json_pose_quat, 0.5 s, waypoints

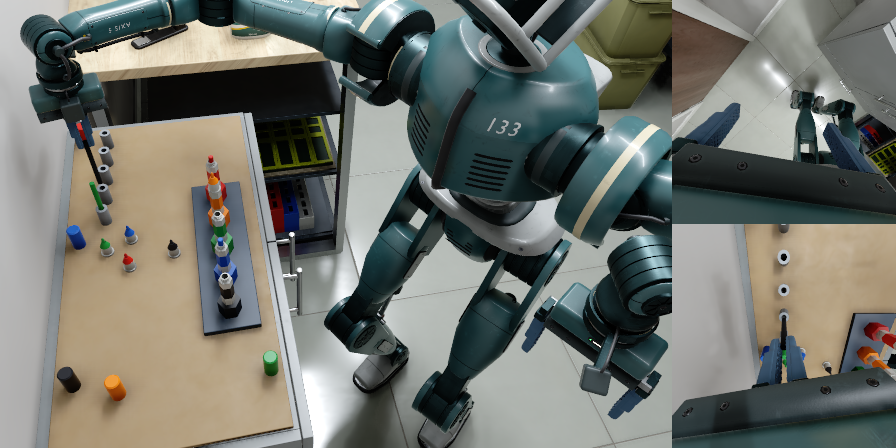R 467 -557 178, 0 0 -100, -94 35 0, 8. L 298 320 276, 0 0 -100, 0 -100 0, 110. Base. Camera 751 322 939, -48 -43 -77, -70 71 4
{"right": {"position": [0.467, -0.557, 0.178], "rotation": [0.001, -0.571, 0.821, -0.002], "gripper": 0.008}, "left": {"position": [0.298, 0.320, 0.276], "rotation": [0.000, 1.000, 0.000, 0.000], "gripper": 0.110}, "base": [0.000, 0.000, 0.000]}

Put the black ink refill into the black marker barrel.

{"right": {"position": [0.462, -0.372, 0.225], "rotation": [-0.002, -0.672, 0.740, 0.000], "gripper": 0.000}}
